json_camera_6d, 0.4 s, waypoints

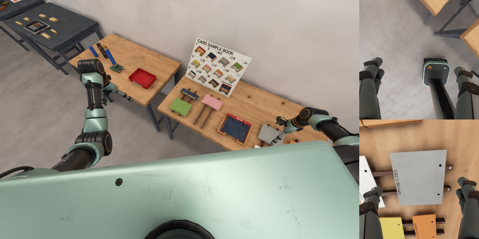R 617 84 765, 0 44 90, 56 -75 36, 126, tips 0 -78 144, 12 77 145, -12 77 145. L -365 -110 709, 0 44 90, 99 -11 5, 126, tips 0 75 145, 12 -74 147, -12 -74 147. Base. Camera 1660, 0 -44 -90
{"right": {"position": [0.617, 0.084, 0.765], "rotation": [-0.829, -0.503, 0.244, 0.559, -0.745, 0.363], "gripper": 0.126, "thumb": [0.000, -0.078, 0.144], "index": [0.012, 0.077, 0.145], "middle": [-0.012, 0.077, 0.145]}, "left": {"position": [-0.365, -0.110, 0.709], "rotation": [-0.118, -0.891, 0.438, 0.993, -0.106, 0.052], "gripper": 0.126, "thumb": [0.000, 0.075, 0.145], "index": [0.012, -0.074, 0.147], "middle": [-0.012, -0.074, 0.147]}, "base": [0.000, 0.000, 0.000]}

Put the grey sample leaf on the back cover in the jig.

{"right": {"position": [0.617, 0.106, 0.812], "rotation": [-0.829, -0.500, 0.251, 0.559, -0.747, 0.360], "gripper": 0.126, "thumb": [0.000, -0.076, 0.145], "index": [0.012, 0.075, 0.146], "middle": [-0.012, 0.074, 0.146]}, "left": {"position": [-0.365, -0.111, 0.709], "rotation": [-0.118, -0.891, 0.438, 0.993, -0.107, 0.052], "gripper": 0.126, "thumb": [0.000, 0.075, 0.145], "index": [0.012, -0.074, 0.147], "middle": [-0.012, -0.074, 0.147]}, "base": [0.000, 0.000, 0.000]}
